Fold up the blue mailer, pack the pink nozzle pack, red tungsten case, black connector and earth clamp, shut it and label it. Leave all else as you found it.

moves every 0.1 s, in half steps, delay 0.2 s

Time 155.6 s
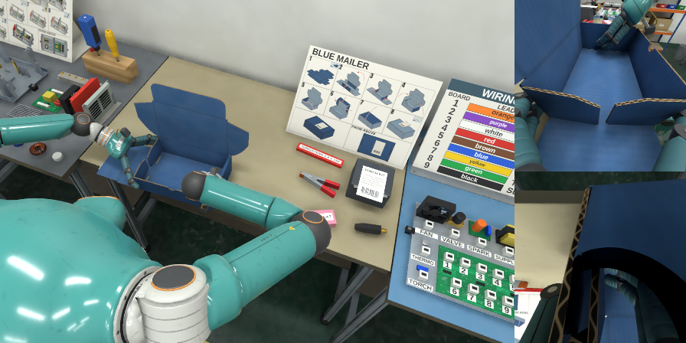C554 R486725407524574563405504531005t500490644i512512644m488512645e536669333 L432726422586547479476500403126t500598628i512412637m488415639e324672393

R506500516 L505502508i500501500
L502502501m500502501
Lm500502502
hold
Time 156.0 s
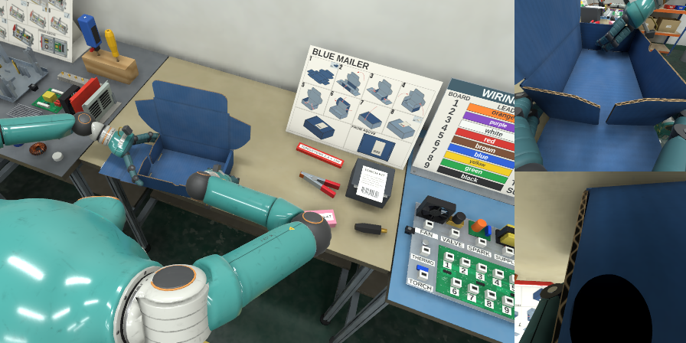C554 R487725411522572566404505528005t500490644i512512644m488512645e536668333 L433726424586547482479500402126t500599628i512412637m488415639e325672393

Li500501501
Rt500510495i500495499m500493498
R498502499502500501500t500510496m500494498 Lm500503501
R498504499506500499500t500509496i500496499e500502500
R498506499508500498500
R498508499511500498500
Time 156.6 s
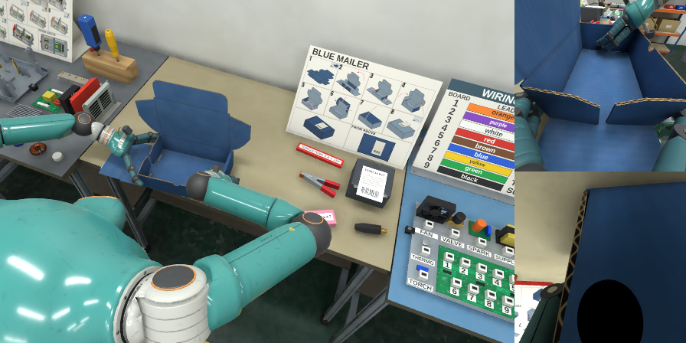C554 R487725411522571567404504528005t500490644i512512645m488512646e536669333 L432726424586547482479500402126t500598628i512412637m488415640e325672393

R499512497511500498500i500497500
R499516497512500496500t500509496m500495498
R498520496512500496500 Lt500499502
R498520496511498498500t500508496i500495498 Li500502500
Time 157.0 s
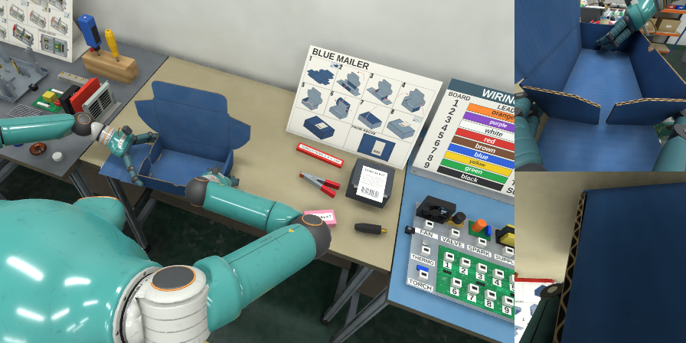C554 R487725411524567570404504528005t500490644i512512645m488512646e536670332 L432726423586547482479500402126t500598628i512412637m488415639e325672393

R499522497
Li500501500
hold
Rt500509497 Lt500498501
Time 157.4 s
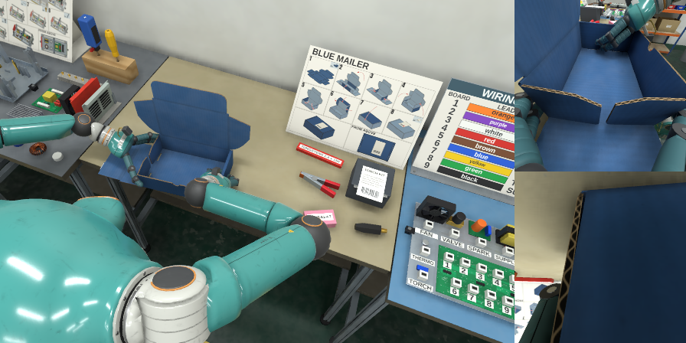C554 R487725411523567571404503528005t500489644i512511645m488511645e536670332 L432726423586547482479500402126t500599629i512414637m488416639e325672393

R500520496512500496500 Li500499500
R500522496
R500522496514500497500 Lt500499500
R502524497515500495500
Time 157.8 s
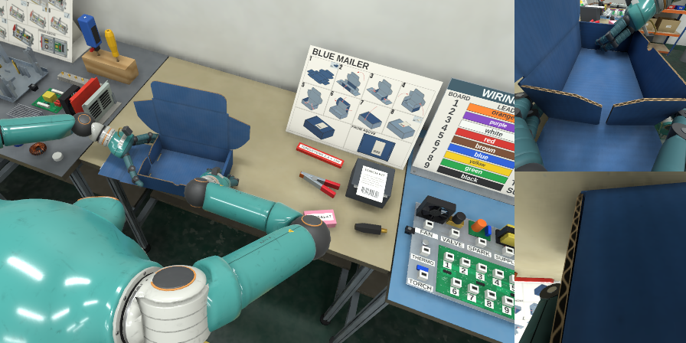C554 R487725411523567571404504528005t500489645i512511645m488511645e536670332 L432726423586547482479500402126t500598629i512413637m488416640e325672393

hold
R502526497
Lm500501500
hold
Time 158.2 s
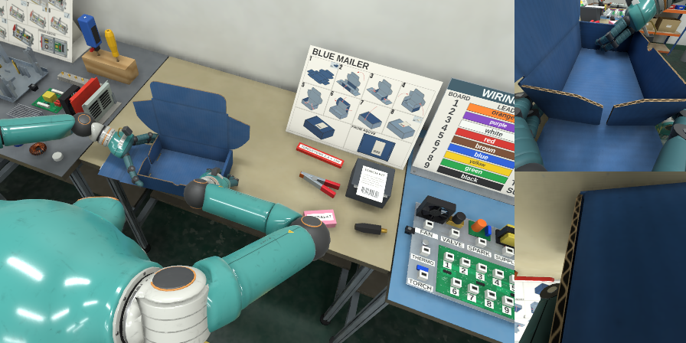C554 R487725411524566571404504528005t500489645i512511645m488511645e536670332 L432726423586547482479500402126t500598629i512413637m488416640e325672393

hold
R502526497515500495500
Lt500499500m500499500
R502528497515500495500
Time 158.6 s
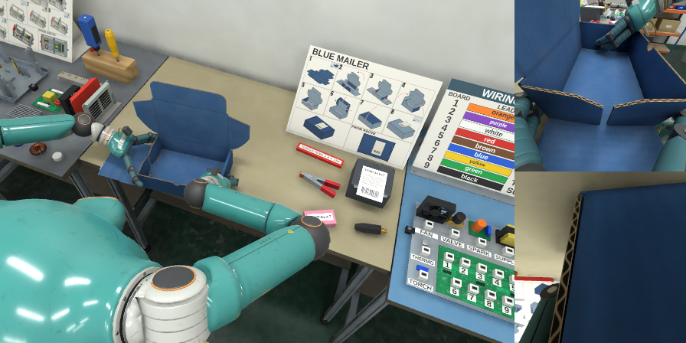C554 R487725411524565572404504528005t500489645i512511645m488511645e536671332 L432726423586547482479500402126t500598628i512413637m488417640e325672393

hold
hold
hold
hold
